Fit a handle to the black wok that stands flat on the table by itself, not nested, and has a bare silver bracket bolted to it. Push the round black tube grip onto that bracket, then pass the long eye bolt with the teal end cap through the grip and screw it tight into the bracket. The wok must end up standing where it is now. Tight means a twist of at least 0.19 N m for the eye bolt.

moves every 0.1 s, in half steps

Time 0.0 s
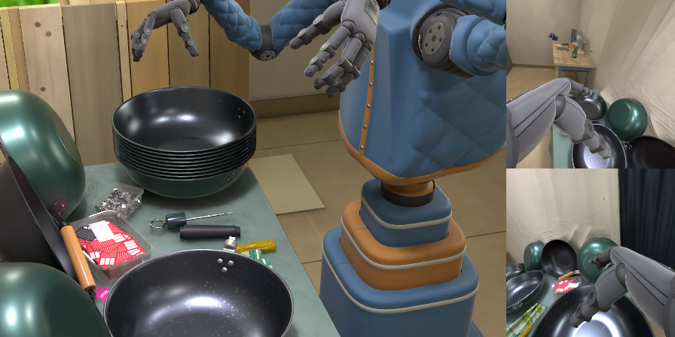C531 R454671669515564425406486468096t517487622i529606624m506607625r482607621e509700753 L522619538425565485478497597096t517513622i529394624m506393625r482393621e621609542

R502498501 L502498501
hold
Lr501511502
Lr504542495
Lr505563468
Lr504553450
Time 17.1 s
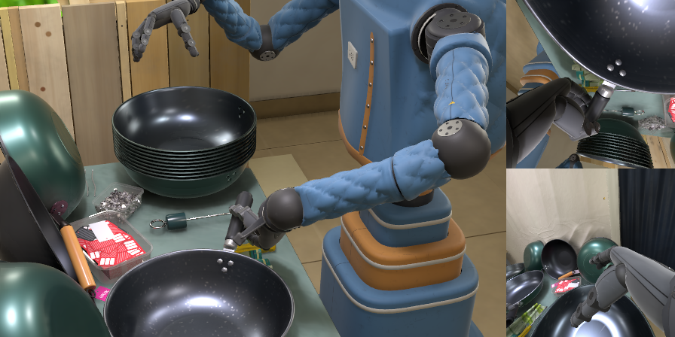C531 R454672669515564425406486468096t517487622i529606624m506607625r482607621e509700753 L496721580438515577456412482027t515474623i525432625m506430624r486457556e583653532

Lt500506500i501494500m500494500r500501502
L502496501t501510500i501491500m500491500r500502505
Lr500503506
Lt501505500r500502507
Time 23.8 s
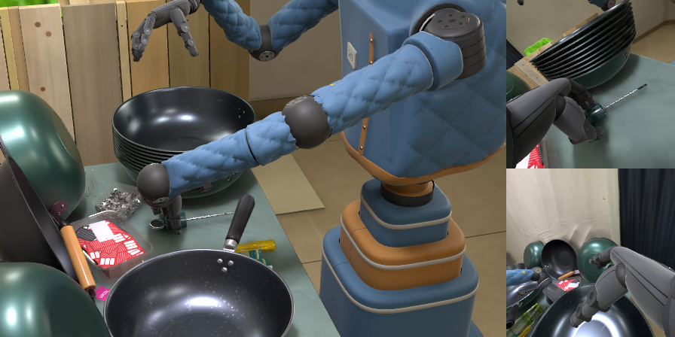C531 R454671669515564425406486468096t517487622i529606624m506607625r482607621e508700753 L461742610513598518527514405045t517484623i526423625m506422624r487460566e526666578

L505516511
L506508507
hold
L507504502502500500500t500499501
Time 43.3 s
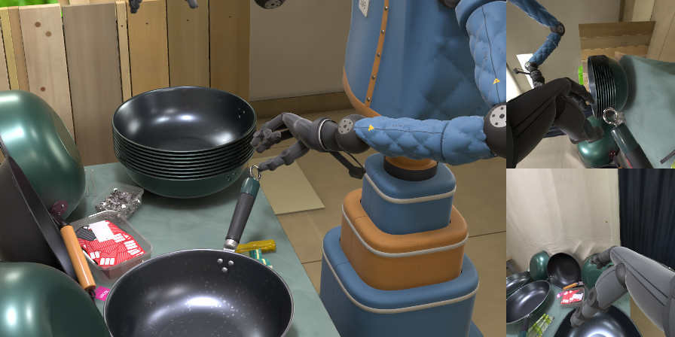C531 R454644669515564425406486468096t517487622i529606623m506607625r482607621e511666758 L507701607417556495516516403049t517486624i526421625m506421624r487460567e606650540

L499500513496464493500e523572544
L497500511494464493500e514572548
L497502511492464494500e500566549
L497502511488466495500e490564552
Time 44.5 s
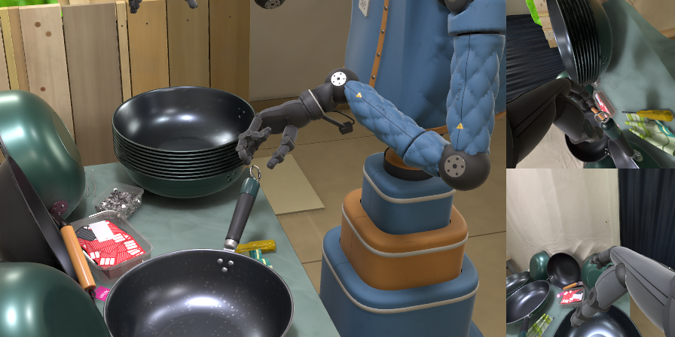C531 R454644669515564425406486468096t517487622i529606623m506607625r482607621e511666758 L505706611457550425579482442049t517486624i526421625m506421624r487460567e598688580

L496514509474476494500
L496516509474478494500
L498512507480482495500
L499506504487488497500
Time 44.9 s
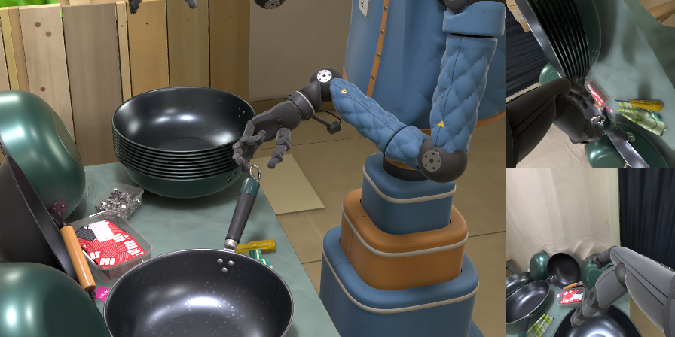C531 R454644669515564425406486469096t517487622i529606623m506607625r482607621e511666758 L504709613473537411587470460049t517486624i526421625m506421624r487460567e592692593

L500502502493494498500
hold
L502498500500500500500
hold
L501500498
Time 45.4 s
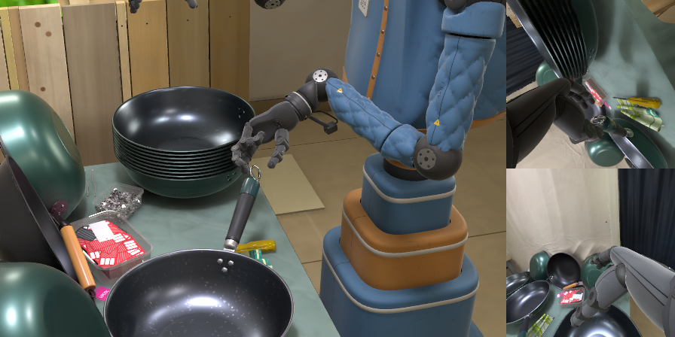C531 R454644669515564425406486468096t517487622i529606623m506607625r482607621e511666758 L504709613475534409587468464049t517486624i526421625m506421624r487460567e591692595

L497506480
L494512460
L490518445
L487520441
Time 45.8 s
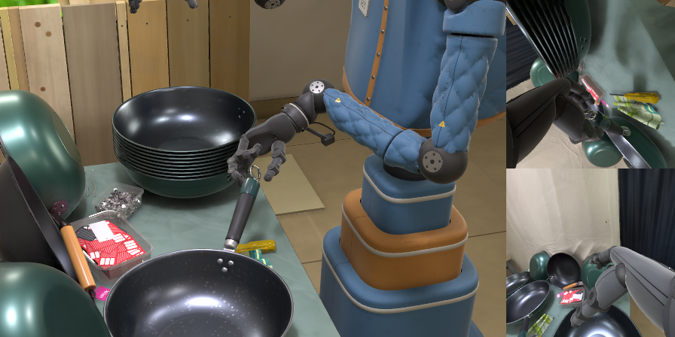C531 R454644669515564425406486468096t517487622i529606623m506607625r482607621e511666758 L502713604476534409587467464049t517486624i526421625m506421624r487460567e592691590

L490514451e499488465
L493510465
L498504482
hold
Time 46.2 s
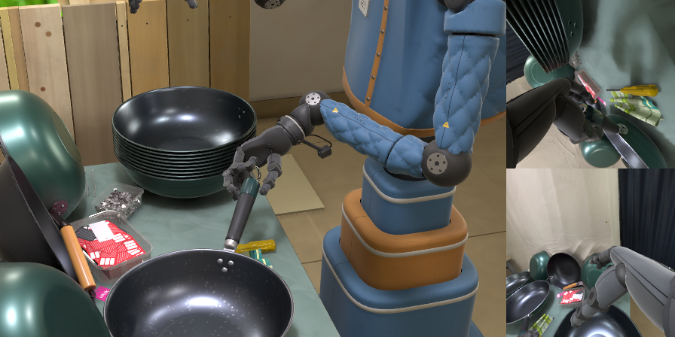C531 R454644669515564425406486468096t517487622i529606623m506607625r482607621e511666758 L500715597475534409587467464049t517486624i526421625m506421624r487460567e592689584

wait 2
Lt500497500i500503500m500503500
Lt500492500i499508500m500508500
Lt500488500i499512500m500512500
Lt500488500i499513500m500512500
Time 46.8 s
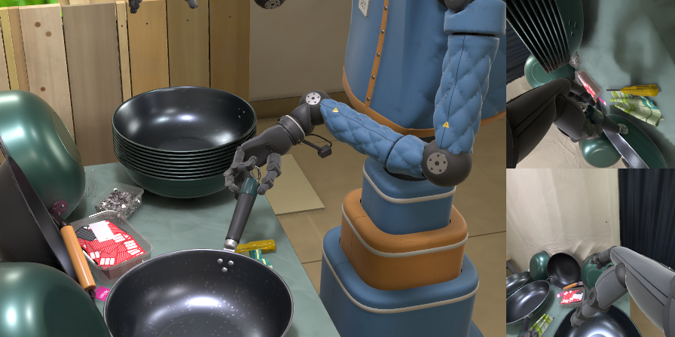C531 R454644669515564425406486468096t517487622i529606623m506607625r482607621e511666758 L500715598475534409587467464035t517479624i526428625m506428625r487460567e592689584

Lt500490500i499506500m500505500
Lt500499500i500502500m500501500
Lt502484495i499508497m500506497r500500499
Lt503470489i499516495m500514494r500500497
L502498500499502494500t505460482i498521492m500519491
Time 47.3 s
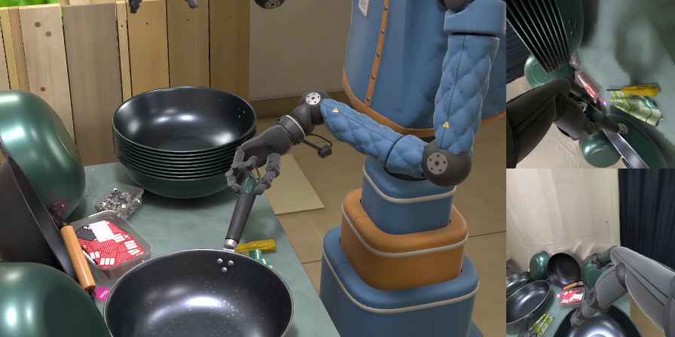C531 R454644669515564425406486468096t517487622i529606623m506607625r482607621e511666758 L501715598475534409587467464027t517476624i525432625m506433624r487460566e592689584

L502498500488514460500t505461483m500518492r500500497
L500498500479528425500t505461483i498522492m500520492r500500497
L500498502477534409500r500500497
L502498501476536405500r500500497
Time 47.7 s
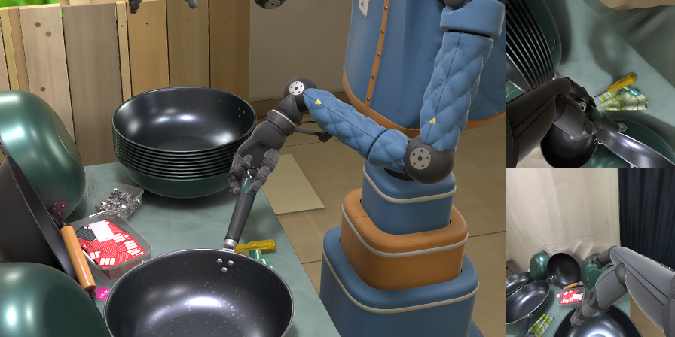C531 R454644669515564425406486469096t517487622i529606623m506607625r482607621e511666758 L500715598475534409555428458025t516474623i525433625m506433624r487460562e582687584

L502498500475536403500t505462484i498521493m500519492r500500497
L502498500476534407500t505464485i498520493m500518492
L501498504482528428500t504465486i498519494m500517493r500499498e421462508
L501498504487520450500t504467487m500516493r500499498e415434472
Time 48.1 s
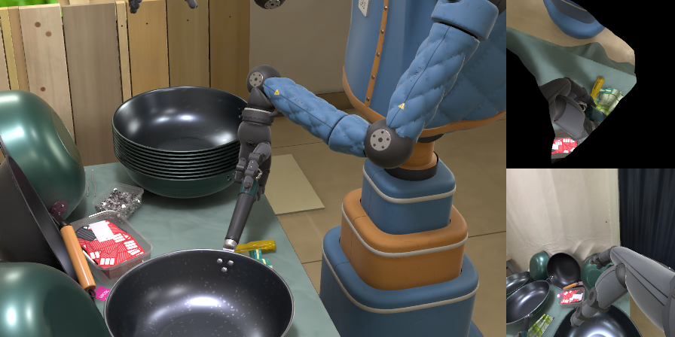C531 R454644669515564425406486468096t517487622i529606623m506607625r482607621e511666758 L500715598474534410488406468025t517475624i525433625m506433624r487460559e563680587

L502498500490514459500i499518494e412416462
L502498493490512461500t503468488m500515494r500499499e425424480
L503500497489514455500e433434503
L504500501484522436500t503469488r500498499e423428530
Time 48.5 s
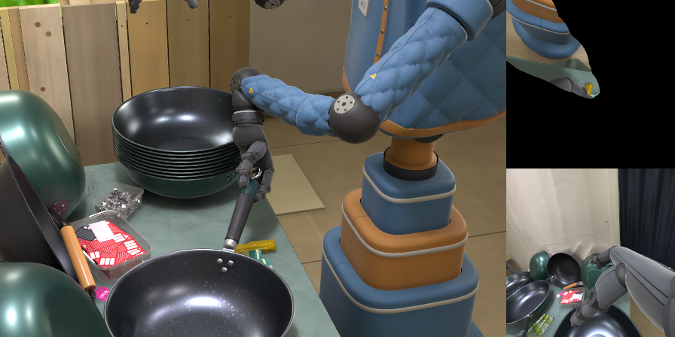C531 R454644669515564425406486469096t517487622i529606623m506607625r482607621e511666758 L500715598475534409455413480025t517475624i525433625m506433624r487458557e546664582

L504498499481528424500i499517495e423428553
L501496498488518452500
L501496498496504484500
hold
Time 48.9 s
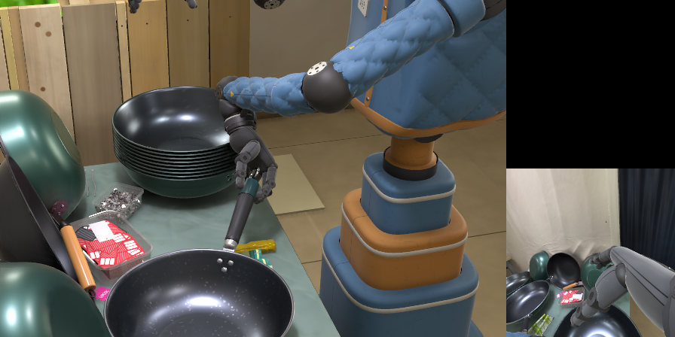C531 R454644669515564425406486468096t517487622i529606623m506607625r482607621e511666758 L500715598475534409426433496025t517475624i525433625m506434624r486457556e536655590

hold
Lt502475492i499514496m500511496
Lt500491498i500505499m500504499
Lt500501500i500499500m500499500
Lt500501500
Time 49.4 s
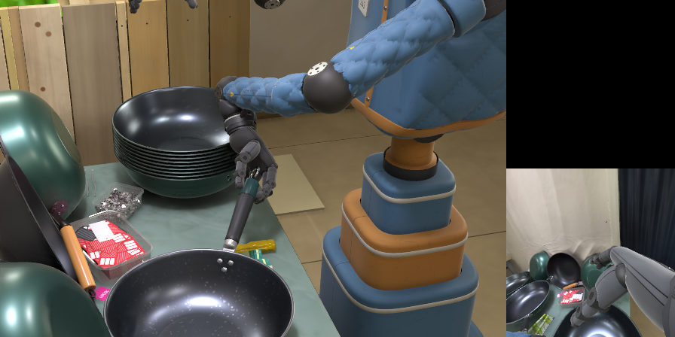C531 R454644669515564425406486468096t517487622i529606623m506607625r482607621e511666758 L501715598475534409425434495029t517477624i525432625m506433624r486457556e536655590

Lt500501500i500498500m500498500
Lt500501500i500497500m500497500
Lt500504500i501494500m500494500r500501502
Lt500506499i501494500m500493500r500501505
Lt499504500m500495500r500501505
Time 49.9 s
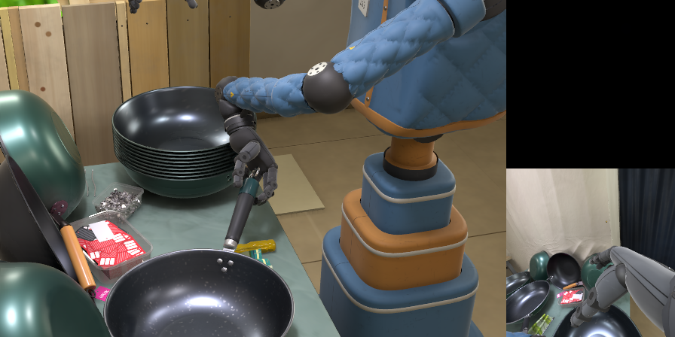C531 R454644669515564425406486468096t517487622i529606623m506607625r482607621e511666758 L501715598475534409425434495040t517482623i526425625m506426624r487458559e537655590

Lt499501500r500501505
L502498500501498506500r500501505e493488498
L500498500510486541500r500501504e496468466
L500496500521472575500t500499500r500501503
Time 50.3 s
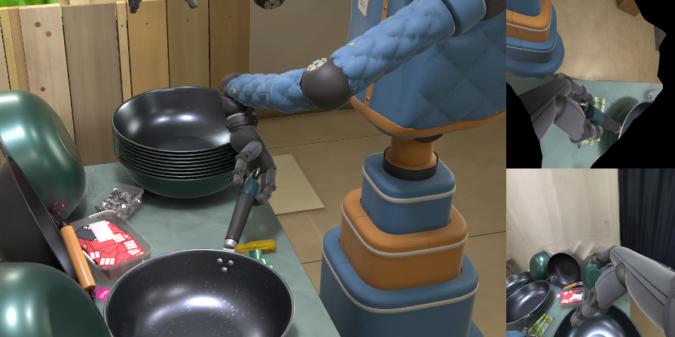C531 R454644669515564425406486468096t517487622i529606623m506607625r482607621e511666758 L500715598475533409442420487042t517482624i526424625m506425625r487459565e536652586

L504498499525466589500r500501502
L505500497526464593500e541502428
L504498499526464593500
L502496500526466593500
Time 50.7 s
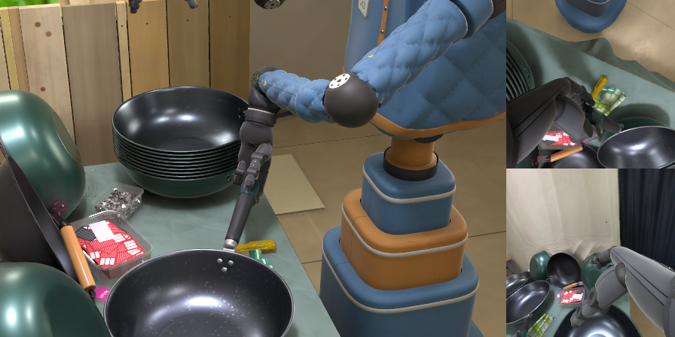C531 R454644669515564425406486468096t517487622i529606623m506607625r482607621e511666758 L500715598476534409513408462041t517482624i526424625m506425625r487460567e545652570

L502498500524466593500
L502498500524464593500
L502498500526466593500
L502498500524466593500
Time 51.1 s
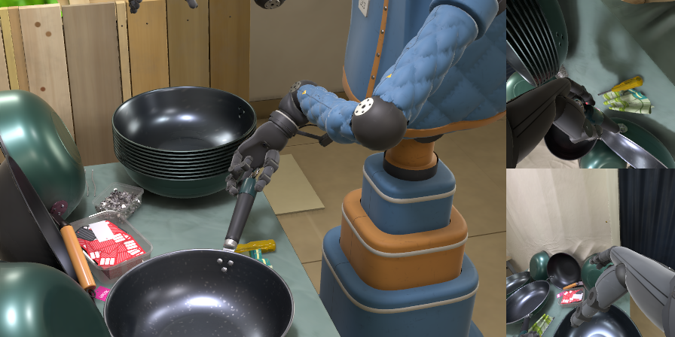C531 R454644669515564425406486468096t517487622i529606623m506607625r482607621e511666758 L500715597476535409577451460041t517482624i526424625m506425625r487460567e556659564

L502500500524464593500e535548516
L502500501524466593500
L502498501524466593500
L502500501524464593500e555578560
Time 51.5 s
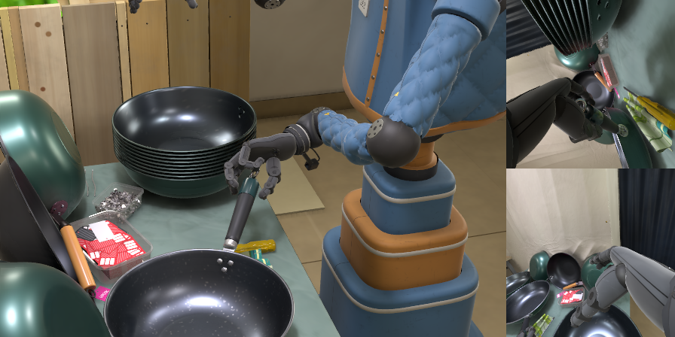C531 R454644669515564425406486468096t517487622i529606623m506607625r482607621e511666758 L500714598475536410596522482041t517482624i526424625m506425625r487460567e564670569

L500498502524464593500e572590581
L504500499522464594500e568582598
L504500499522464594500e552568615
L506502499520466586500e532548620
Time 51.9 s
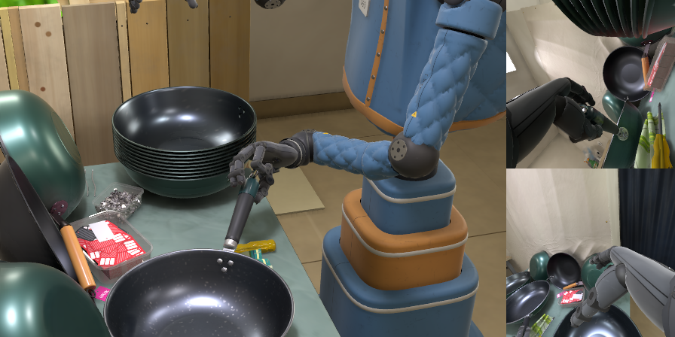C531 R454644669515564425406486468096t517487622i529606623m506607625r482607621e511666758 L500714598475535410558580515041t517482624i526424625m506425625r487460567e578688589

L506504499511478551500
L506502500504494516500
L504498499500500502500
hold
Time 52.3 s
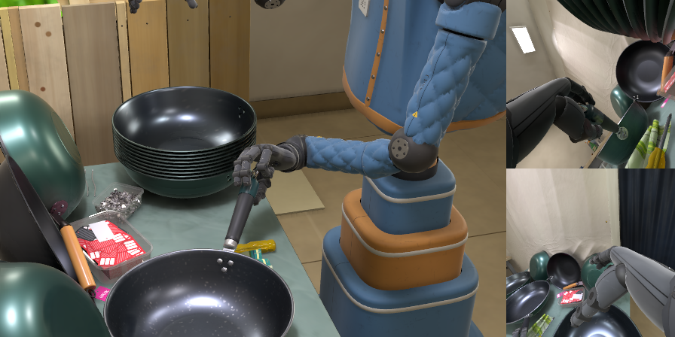C531 R454644669515564425406486468096t517487622i529606623m506607625r482607621e511666758 L501715598475534409545587521041t517482624i526424625m506425625r487460567e580691599

Lt500497500i500504500m500503500
Lt500491500i499509500m500508500
Lt500488500i499512500m500512500
Lt501490498i500505499m500504499r500500499
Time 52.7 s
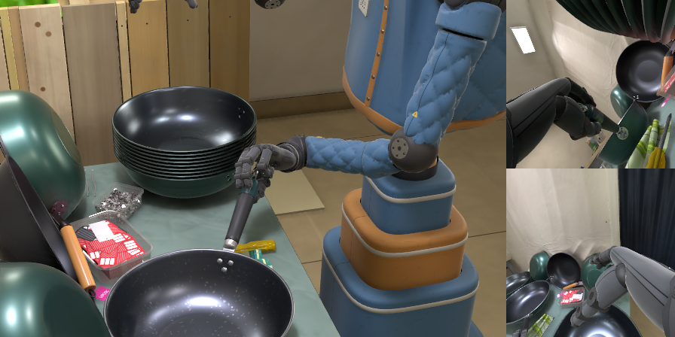C531 R454644669515564425406486468096t517487622i529606623m506607625r482607621e511666758 L500715598475534409545587520028t516476624i525431626m506432625r487460567e580691599

Lt502478493i499511496m500508496r500500497
Lt504466486i499517494m500514493
L502498500499502494500t503473491i499514496m500511496r500500497
L502498500490514459500t504473491i499515496m500512496r500500497e532504473
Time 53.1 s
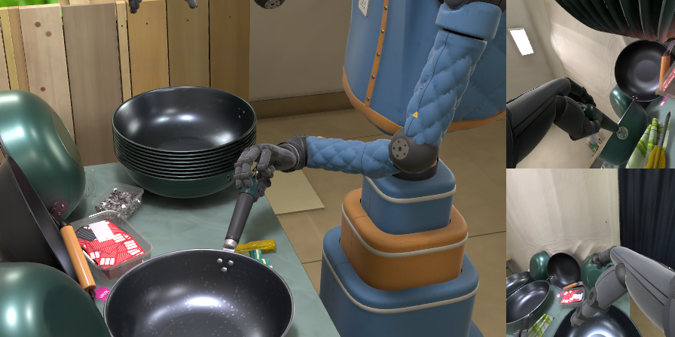C531 R454644669515564425406486468096t517487622i529606623m506607625r482607621e511666758 L500715598476534409551584518025t516473623i526431624m506432624r487460563e580691598

L501498498480530421500r500500497
L501498498474536405500t504472490i499517495m500514495r500500497
L502498500473538402500t504468487i499519494m500515494r500500497
L502498500475538401500t504464484i498520493m500517493
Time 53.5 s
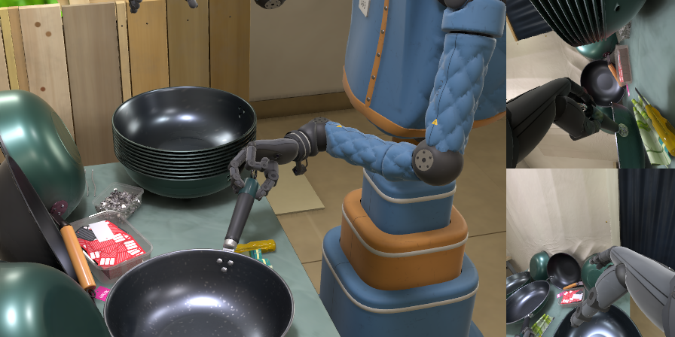C531 R454644669515564425406486469096t517487622i529606623m506607625r482607621e511666758 L501715598476534409595529486025t517473623i525431624m506432624r487460559e588689584

L502498500475538403500t504463484i498521493r500499498
L502498500473538402500e469474460
L502498500473538402500m500518493r500499499
L502500500473538402500
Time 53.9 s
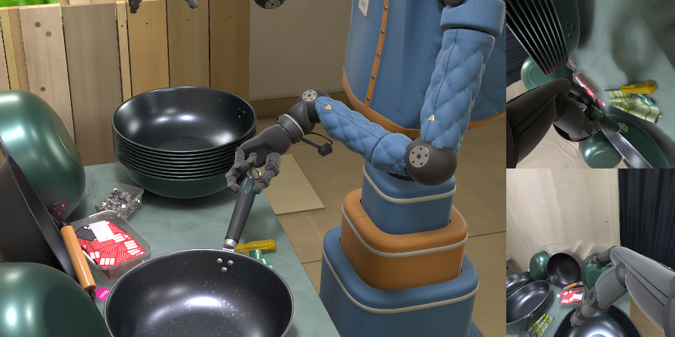C531 R454644669515564425406486469096t517487622i529606623m506607625r482607621e511666758 L500715598475534409585463463025t516473623i525431624m506432624r487459558e583683575

L502500500475536401500r500499499
L502500500475536401500e416468509
L502498500474536399500e407460515
L502498500473536400500
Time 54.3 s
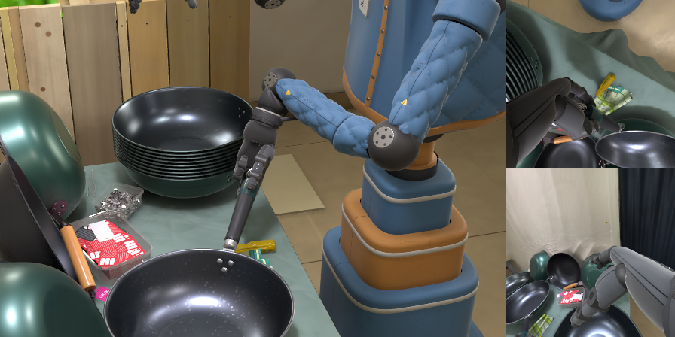C531 R454644669515564425406486469096t517487622i529606623m506607625r482607621e511666758 L500715598475534409513408462024t516473623i525432624m506432624r487458557e566676577

L502498500474534407500
L502498500485520442500
hold
Lt505466486i498519494m500516493r500499499
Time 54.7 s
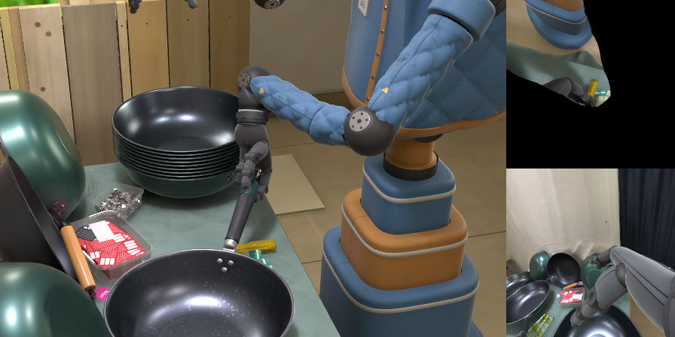C531 R454644669515564425406486468096t517487622i529606623m506607625r482607621e511666758 L500715598475534409476407472025t516473623i525432624m506432624r487458557e555672582

L504498499t504472490i499516496m500513495
Lt503477493i499513497m500511496
Lt501492498i500505499m500504499
Lt499500500i500499500m500499500r500501501
Lt500501500
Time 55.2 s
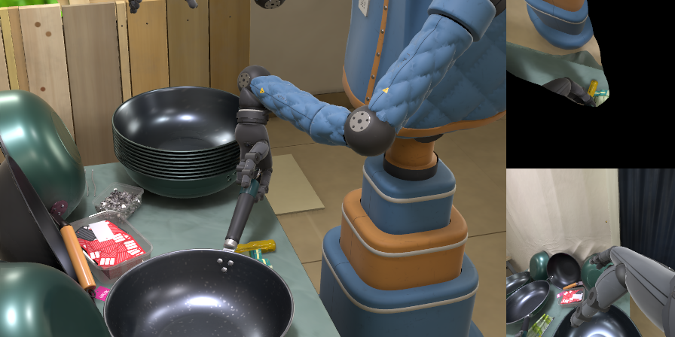C531 R454644669515564425406486469096t517487622i529606623m506607625r482607621e511666758 L501715598475534409476407471029t516476624i526431625m506431624r487458557e555672582

Li500498500m500498500
Lt500501500i500497500m500497500
Lt500505499i501494500m500494500r500500501
Lt500506499r500501505
Lt501506500i500497500r500502506
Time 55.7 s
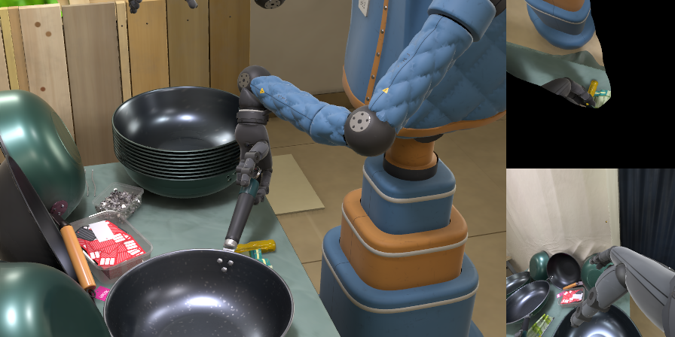C531 R454644669515564425406486469096t517487622i529606623m506607625r482607621e511666758 L501715598475534409476407471038t516481623i526425625m506426624r487458558e556672582

Lt501502500r500502506
L502496500501498506500r500501505
L502498500511484543500t500498500
L501498498520470579500
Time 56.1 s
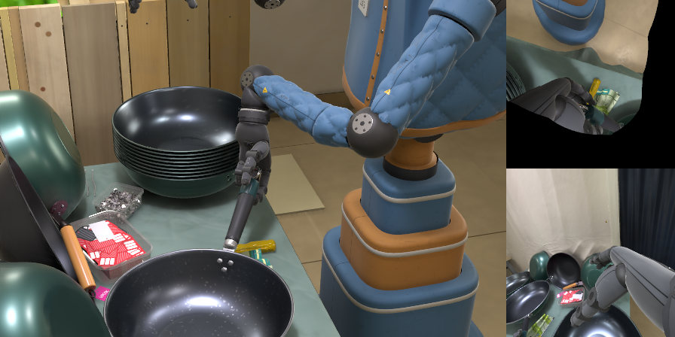C531 R454644669515564425406486468096t517487622i529606623m506607625r482607621e511666758 L500715598475534409483406469042t517483623i526425625m506425624r487460565e558674580

L503498497526464595500
L504498499527464598500r500500501
L502498501525464599500
L502498501525462599500
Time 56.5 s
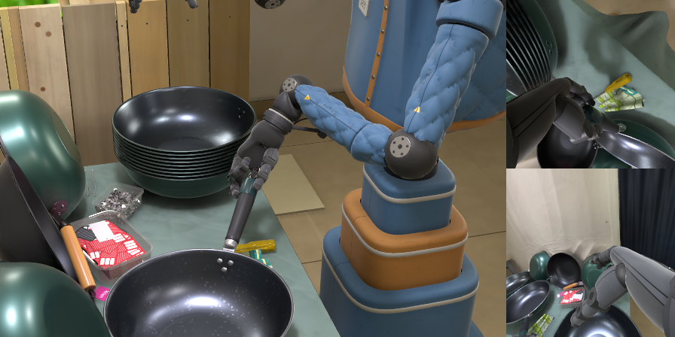C531 R454644669515564425406486468096t517487622i529606623m506607625r482607621e511666758 L500715598476534409564435458040t517482623i526425625m506425624r487460567e575680574

L502498500525462599500e564526507
L502498500525464599500
L502500501525464599500
L502500501525464599500e521528550
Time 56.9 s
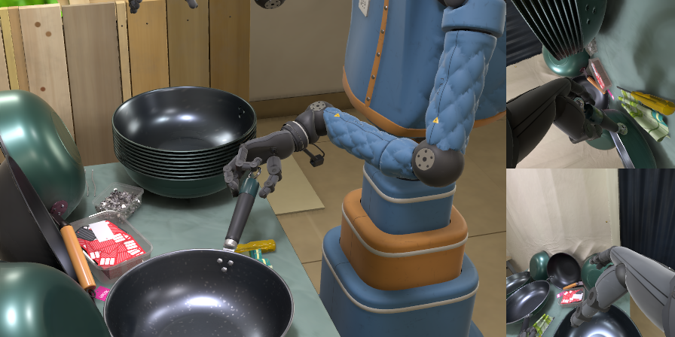C531 R454644669515564425406486468096t517487622i529606623m506607625r482607621e511666758 L501715597477535409597506477040t517482623i526425625m506425624r487460567e588686579

L502498501523464599500
L500498502523464599500e483524572
L500500502525464599500
L502498501524466593500
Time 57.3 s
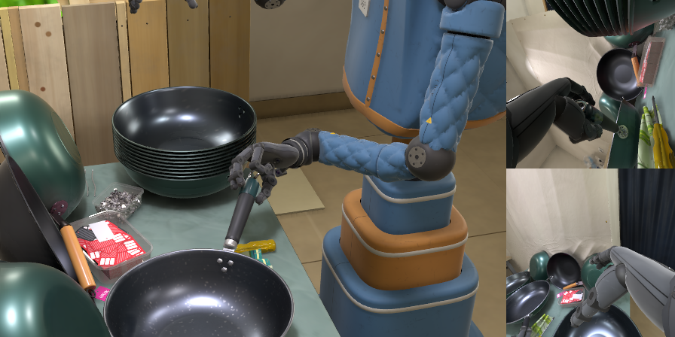C531 R454644669515564425406486468096t517487622i529606623m506607625r482607621e511666758 L500715597476535409567574510040t517482623i526425625m506425624r487460567e586691594

L503496503514478556500
L502496501505492519500
hold
hold
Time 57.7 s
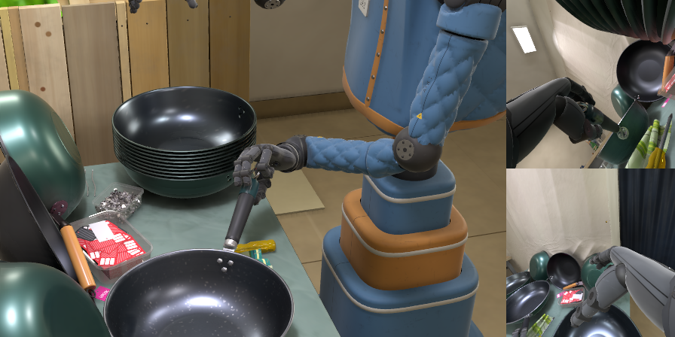C531 R454644669515564425406486468096t517487622i529606623m506607625r482607621e511666758 L501715598476534409544587521040t517482623i526425625m506425624r487460567e582692602

hold
hold
hold
L500500498
hold
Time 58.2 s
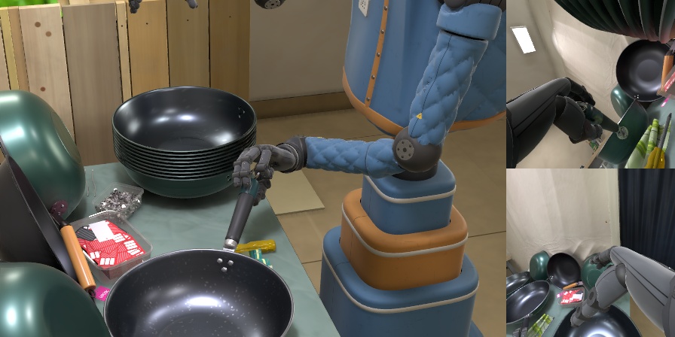C531 R454644669515564425406486468096t517487622i529606623m506607625r482607621e511666758 L500715597476534409545587521040t517482623i526425625m506425624r487460567e582692602

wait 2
Lt500495500i499506500m500505500
Lt500489500i499512500m500511500
Lt500489500m500511500
Lt500496499i500502499m500501499
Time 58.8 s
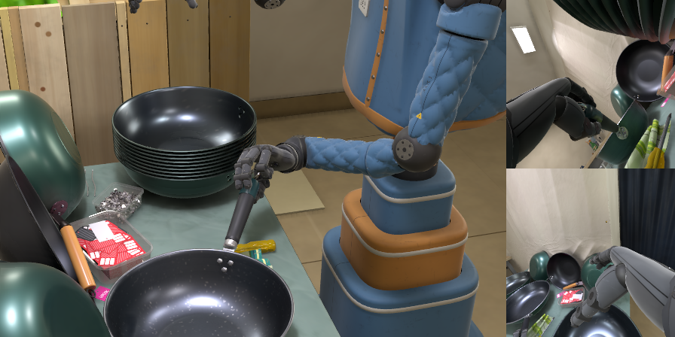C531 R454644669515564425406486468096t517487622i529606623m506607625r482607621e511666758 L500715598476534409544587521028t517476624i525432625m506432625r487460567e582692602

Lt502483495i499508497m500506497r500499498
Lt504468488i499515494m500513493r500500497
Lt504463484i498519493m500517492
Lt504465485m500517493r500500497
L502496500494510477500t504463484i498521493m500519492r500500497
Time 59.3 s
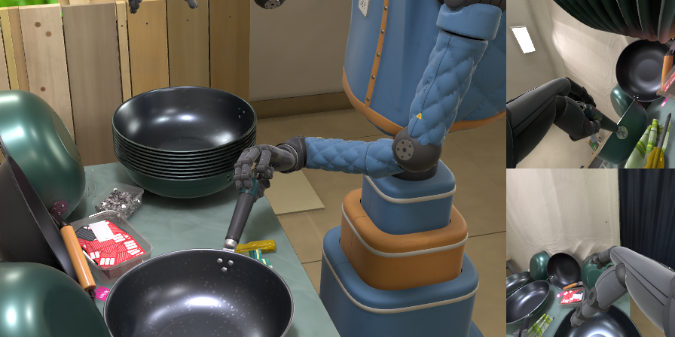C531 R454644669515564425406486468096t517487622i529606623m506607625r482607621e511666758 L500715597476534409545587521025t516473623i525432624m506432624r487460564e582692602

L502496500484524438500m500519493r500500497e527494437
L504498499477534411500t505464484r500500497
L501498498473538404500
L502496500473538402500r500499497e511476429
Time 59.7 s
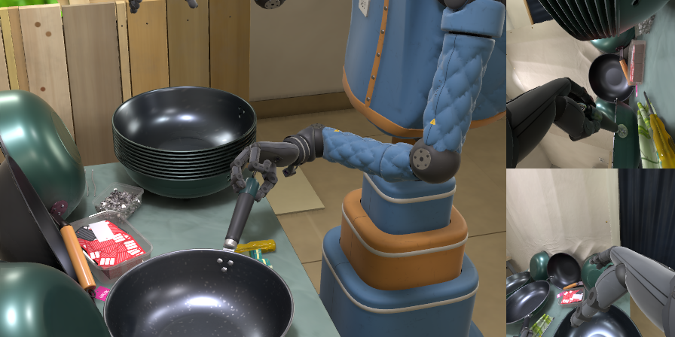C531 R454644669515564425406485468096t517487622i529606623m506607625r482607621e511666758 L500715597476535409588547495025t516473623i525432624m506432624r487460560e589690587

L502496500473538402500
L500498500473538404500e477472450
L500498500473538404500m500519492r500499499
L502498500473536402500
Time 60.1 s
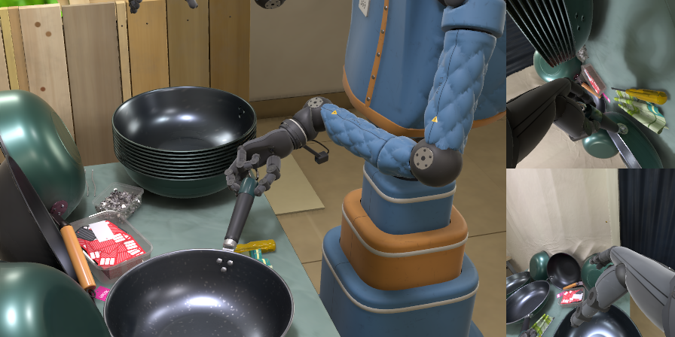C531 R454644669515564425406486469096t517487622i529606623m506607625r482607621e511666758 L500715597475534409589472465025t516473623i525432624m506432624r487459558e584684575

L502498500475536401500
L502498500475536401500r500499499e420470504
L502498500474536399500
L502498500480528422500
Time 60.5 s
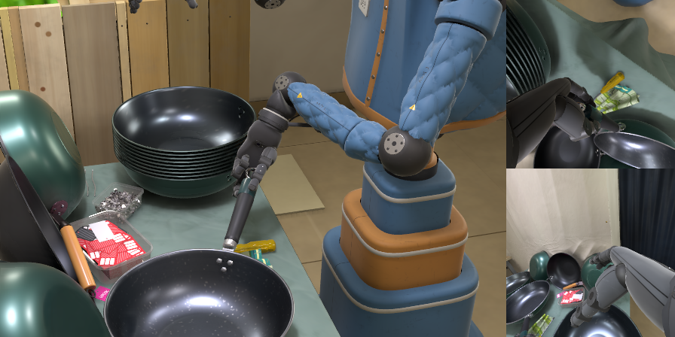C531 R454644669515564425406486469096t517487622i529606623m506607625r482607621e511666758 L500715597475534409533415459025t516473623i525432624m506432624r486457557e568678576

L502498501491512463500
L504498501498502490500
hold
hold
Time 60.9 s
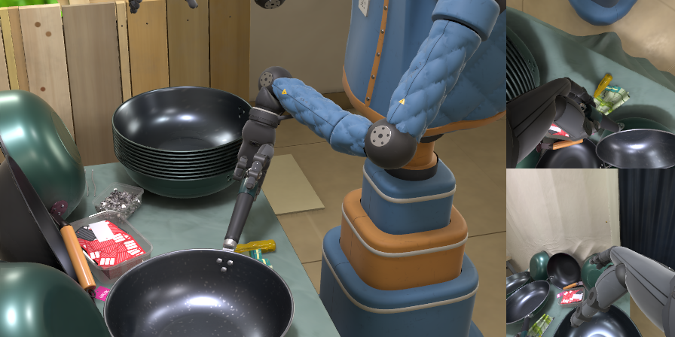C531 R454644669515564425406485468096t517487622i529606623m506607625r482607621e511666758 L500715597475534409516409461025t516473623i525432624m506432624r486457556e565676577

L500500500t504473491i499515496m500514495
Lt501492498i500504499m500504499
L502498500t500501500i500499500m500499500
Lt500501500i500499500m500499500
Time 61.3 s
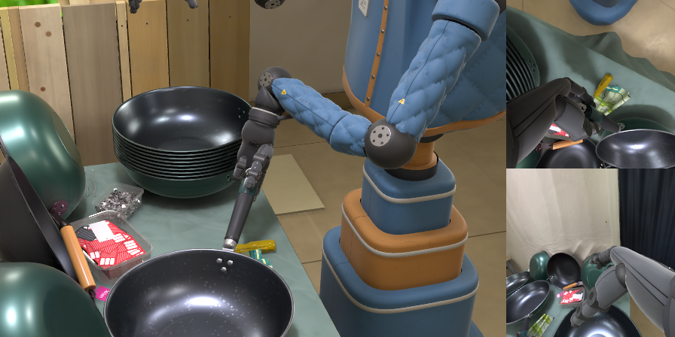C531 R454644669515564425406486468096t517487622i529606623m506607625r482607621e511666758 L500715597475534409516409461028t516476623i526431624m506431624r486457556e564676578

Lt500501500i500498500m500498500
Lt500501500i500497500m500497500
Lt500506500i501494500m500493500r500501502
Lt501507500m500494500r500501505
Lt501505500m500497500r500501505
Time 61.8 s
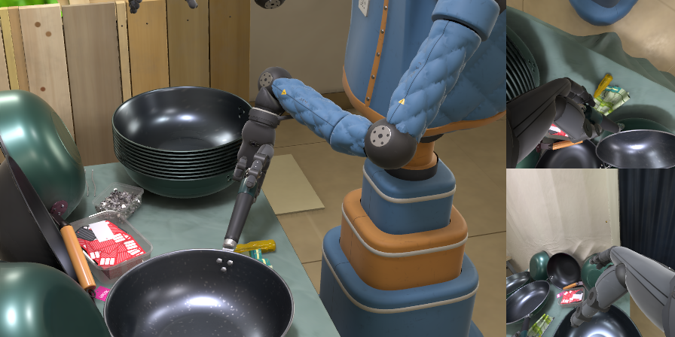C531 R454644669515564425406486468096t517487622i529606623m506607625r482607621e511666758 L500715597475534409516409461037t516480623i526427625m506426624r487458557e565676578

Lt501501500r500501505
L502498500502496510500r500501505
L502498500512482547500r500501505
L502498500521470581500
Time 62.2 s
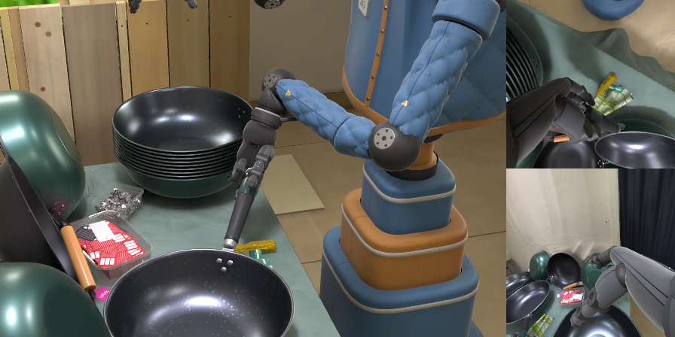C531 R454644669515564425406486468096t517487622i529606623m506607625r482607621e511666758 L500715598476534409532414459041t517482623i526425625m506424624r487460565e568678576

L504498499527464596500
L502496500527462600500
L502496500525464599500e563526511
L502498500523464599500
